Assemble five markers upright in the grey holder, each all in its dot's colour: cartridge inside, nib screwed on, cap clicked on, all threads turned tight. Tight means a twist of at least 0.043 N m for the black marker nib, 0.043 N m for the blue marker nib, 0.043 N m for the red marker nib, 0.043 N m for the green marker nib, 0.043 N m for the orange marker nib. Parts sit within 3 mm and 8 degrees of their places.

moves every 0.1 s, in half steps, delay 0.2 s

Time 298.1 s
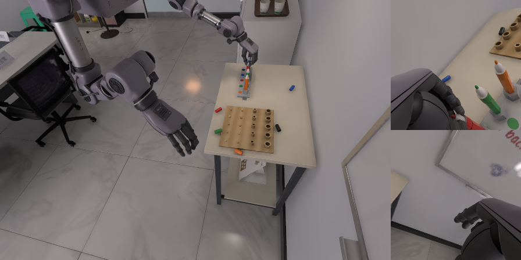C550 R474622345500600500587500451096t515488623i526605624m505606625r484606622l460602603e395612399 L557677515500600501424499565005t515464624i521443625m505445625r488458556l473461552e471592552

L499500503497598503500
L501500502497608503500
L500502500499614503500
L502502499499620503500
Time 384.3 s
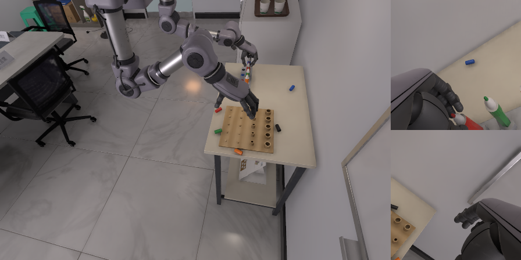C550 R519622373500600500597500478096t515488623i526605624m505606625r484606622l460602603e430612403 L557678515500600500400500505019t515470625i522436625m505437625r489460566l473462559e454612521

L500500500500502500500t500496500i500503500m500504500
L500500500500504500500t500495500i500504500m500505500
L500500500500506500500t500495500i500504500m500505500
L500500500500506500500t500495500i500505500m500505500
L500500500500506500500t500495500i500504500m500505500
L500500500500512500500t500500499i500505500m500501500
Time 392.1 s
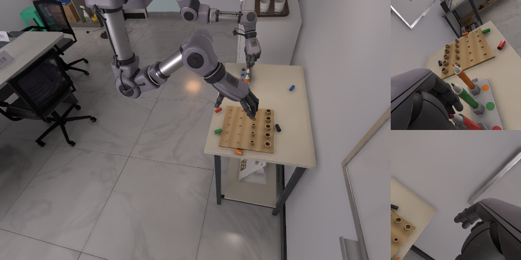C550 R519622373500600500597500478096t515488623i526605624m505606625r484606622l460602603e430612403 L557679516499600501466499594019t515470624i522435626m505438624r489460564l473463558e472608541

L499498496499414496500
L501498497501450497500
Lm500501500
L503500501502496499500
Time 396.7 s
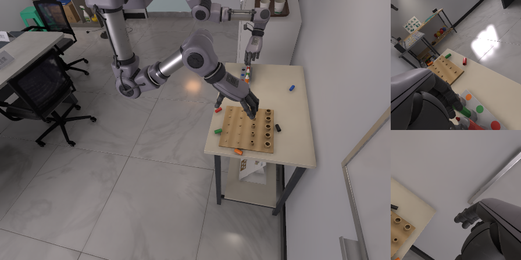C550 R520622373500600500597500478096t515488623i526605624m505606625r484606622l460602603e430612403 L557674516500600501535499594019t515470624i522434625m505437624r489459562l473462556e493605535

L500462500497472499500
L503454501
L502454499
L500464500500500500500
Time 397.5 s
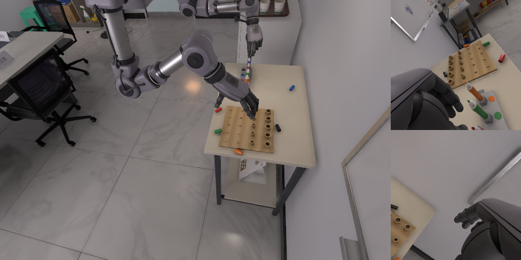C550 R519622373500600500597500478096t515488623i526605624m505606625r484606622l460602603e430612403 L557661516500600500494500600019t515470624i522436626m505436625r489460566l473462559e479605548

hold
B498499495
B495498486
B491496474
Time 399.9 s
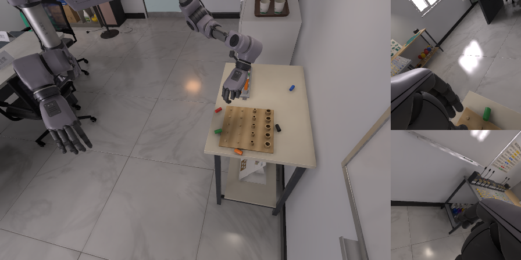C550 R394622353500600500552500415096t515488623i526605624m505606625r484606622l460602603e352612438 L522661427500600500567500575019t515470624i522436626m505436625r489460566l473462559e490605505

hold
hold
Lt500500501
Lt500505502i501494502m500503498
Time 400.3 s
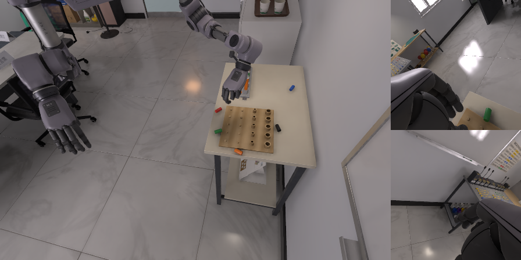C550 R394622353500600500552500415096t515488623i526605624m505606625r484606622l460602603e352612438 L522661427500600500567500575019t515470624i522436626m505436625r489460566l473462559e490605505

Lt500517503i502481503m500515486
Lt500531501i503468501m500521468
Lt500536497i503467497m500514459
Lt500527496i502477496m500504466
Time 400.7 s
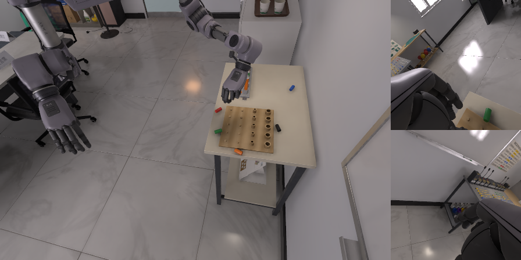C550 R394622353500600500552500415096t515488623i526605624m505606625r484606622l460602603e352612438 L522661427500600500567500575036t515485627i524418629m505451611r489460566l473462559e490605505

Li501490497m500500481
Lm500501492
Lm500501496
hold
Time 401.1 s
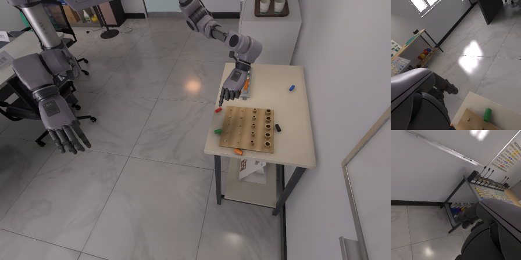C550 R394622353500600500552500415096t515488623i526605624m505606625r484606622l460602603e352612438 L522661427500600500567500575070t515511623i526397625m505456577r489460566l473462559e490605505

Lm500500499
L501500497500496500500t500494501i500501500
L505502485500480506500t500490501i500504500
L508506471498460511500t500488501i499507500
L511510457498440516500t500488500i499506499
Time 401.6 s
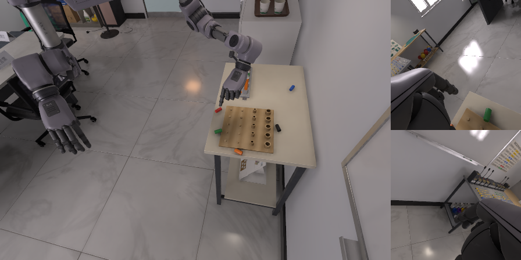C550 R394622354500600500552500415096t515488623i526605624m505606625r484606622l460602603e352612438 L522661426499600500565500576066t515509624i525400626m505456574r489460566l473462559e490605505

L514514447497424520500t500489500
L514514443496418523500t500489500i500505499
L516514442496416523500i499507499
L515514445496416523500t500494500i499510500
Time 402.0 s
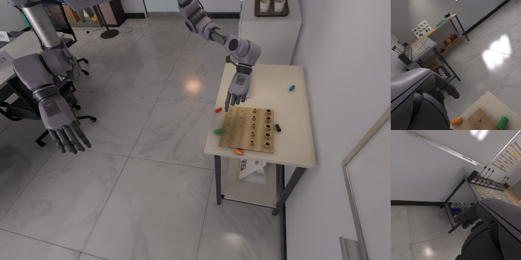C550 R394622354500600500552500415096t515488623i526605624m505606625r484606622l460602603e352612438 L524663417487599496524507597047t515495624i525408626m505456574r489460566l473462559e487606502

L514514443496416523500t500496500i499511500
L514514443495416521500t500497500i500505500
L512512444497418520500i500504500
L510514444498416522500t500498500i500502500
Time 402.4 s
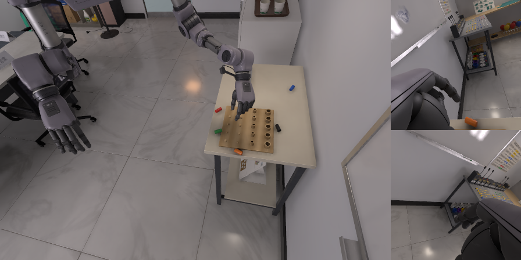C550 R394622354500600500552500415096t515488623i526605624m505606625r484606622l460602603e352612438 L526665406477596484471509595036t515488624i524418626m505456574r489460566l473462559e480609497

L511514446497418520500t500501500
L510510453498432516500t500494500i499508499m500500499r500499499l500500499
L505508464498448511500t500501500i500501500m500501500r500499500l500500501
L503504481498470507500t500499500i500499500m500500501
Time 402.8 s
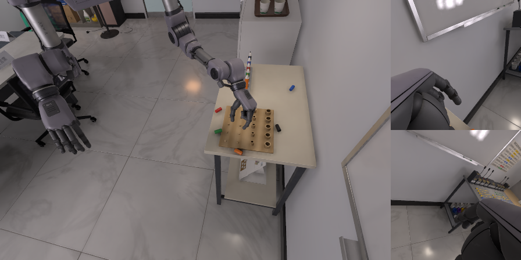C550 R394622353500600500552500415096t515488623i526605624m505606625r484606622l460602603e352612438 L529668393476591466418500557032t515486624i523422626m505456574r489460566l473462559e467611482

Lm500500501r500500501l500500501
hold
hold
L499502498
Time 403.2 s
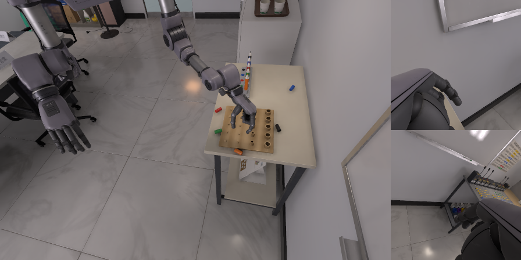C550 R394622353500600500552500415096t515488623i526605624m505606625r484606622l460602603e352612438 L530669389478590461409496541030t515485624i523423625m505457575r489459566l473462560e465611478

R500508500e500508500 L499508498e499508498
R500522500e500522500 L500520500e500522500
R500536500e500536500 L500536500e498536501
R500548500e499542503 L501548502e500542500
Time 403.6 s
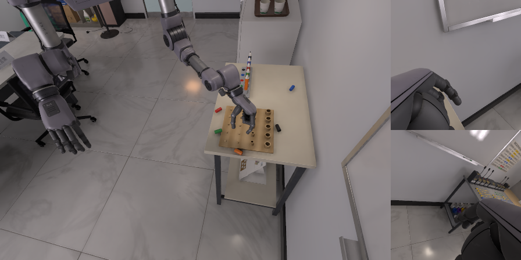C550 R394622353500600500552500415096t515488623i526605624m505606625r484606622l460602603e352612438 L530670389479590461409496542030t515484624i523423625m505457575r489460566l473462560e465612478

R500554500e498544505 L500556500e501544497
R500548500e499542503 L500548500e499542498
R500542500e500542500 L500542500e500542500
R500542500e500542500 L500542500e500542500
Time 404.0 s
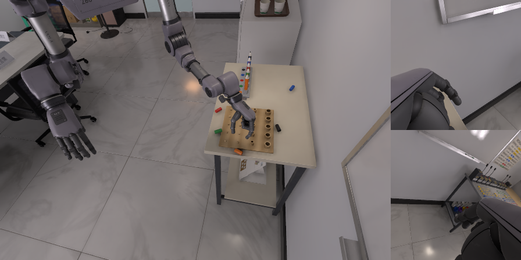C550 R394632353500600500552500415096t515488623i526605624m505606625r484606622l460602603e352621439 L530679389479590461409496542030t515484624i523423625m505457575r489460566l473462560e465620478

R500540500e500542500 L500542500e498542501
R500540500e500542500 L500540500e498542501
R500544500e500544500 L500542500e500544500
R500544500e500544500 L500544500e498544501
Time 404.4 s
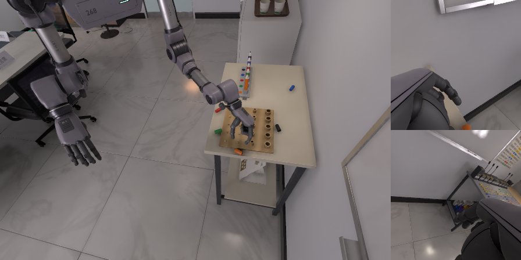C550 R394642354500600500552500415096t515488623i526605624m505606625r484606622l460602603e352632439 L530689389479590461409496542030t515484624i523423625m505457575r489460566l473462560e465631478

R500534500e502544495 L500536500e498544501
R500520500e503536492 L500522500e499536503
hold
hold
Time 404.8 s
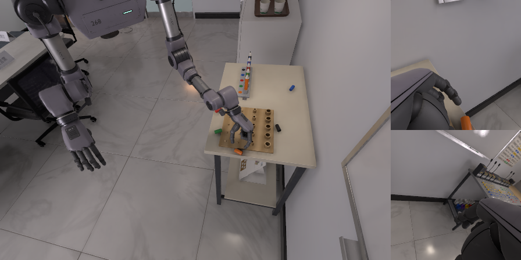C550 R394650354500600500552500415096t515488623i526605624m505606625r484606622l460602603e352639439 L530697389479590461409496542030t515484624i523423625m505457575r489460566l473462560e465638478

L500500500
hold
hold
L501514497
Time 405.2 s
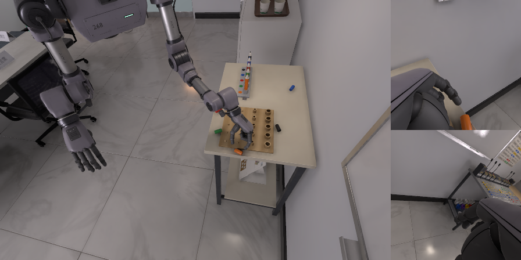C550 R394651354500600500552500415096t515488623i526605624m505606625r484606622l460602603e352641438 L530698389479590461409496542030t515484624i523423625m505457575r489460566l473462560e465640478

L502528495502500499500
L502534493
L499534492
L497532493
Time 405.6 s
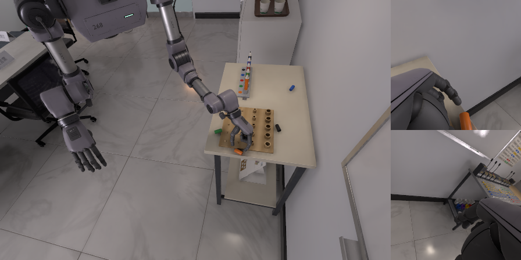C550 R394651354500600500552500415096t515488623i526605624m505606625r484606622l460602603e352641438 L530701388479590462409496542030t515484624i523423625m505457575r489460566l473462560e465640477

L496528495
L497518497
hold
hold
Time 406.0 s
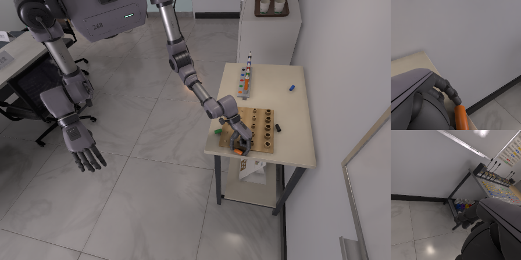C550 R394651354500600500552500415096t515488623i526605624m505606625r484606622l460602603e352641438 L530708387479590462409496542030t515485624i523423625m505457575r489460566l473462560e466639474

Lt500498500i500501500
Lt500494500i500505500
hold
Li500505500
Lt499496500i499505500
Lt499496500
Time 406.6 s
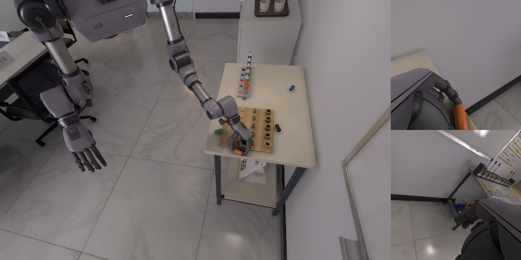C550 R394651354500600500552500415096t515488623i526605624m505606625r484606622l460602603e352641438 L529708387479590462409496542024t516481624i523427625m505457575r489460566l473462560e466639474

Lt499496500i499505500
Lt499495500i499505500
Lt499495500
Lt500496499i500502499m500500499
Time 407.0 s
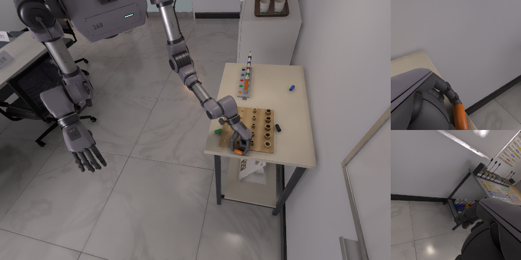C550 R394651354500600500552500415096t515488623i526605624m505606625r484606622l460602603e352641438 L529708387479590462409496542020t516479625i522432626m505457575r489460566l473462560e466639474

Lt500491498i500506498m500500498r500500498l500500498
Lt500487497i499510497m500500497r500500497
L500500500m500500497l500500497
L500490500t500488497i499510497m500500497r500500497
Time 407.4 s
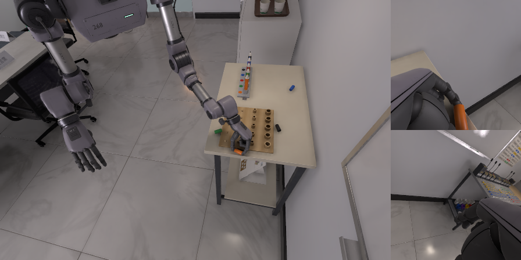C550 R394651354500600500552500415096t515488623i526605624m505606625r484606622l460602603e352641438 L529708387479590462409496542018t516478625i522433625m505456574r489460566l473462560e466639474

L501480502t501490498i499508498m500500497r500500497l500500498
L501472502499498498500t502494499i500505499m500500497l500500498
L499474509500496500500t502495499i500504499m500500497r500500497l500500498
L492484524500488500500m500500497r500499498l500499498
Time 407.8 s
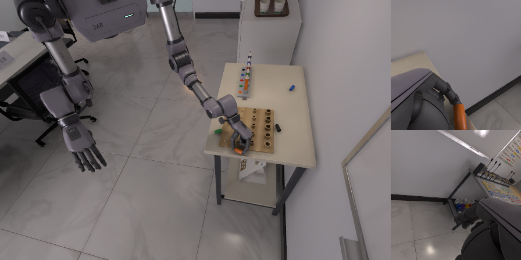C550 R394651354500600500552500415096t515488623i526605624m505606625r484606622l460602603e352641438 L530705387479590462409496541017t514477624i522434625m505456570r489460562l473462556e465639475

L487494544500482500500
L483500556500478500500t501494499
L482500559500476500500t501492499i499506499r500499499l500499499
L483500560500474500500t501494499i499505499
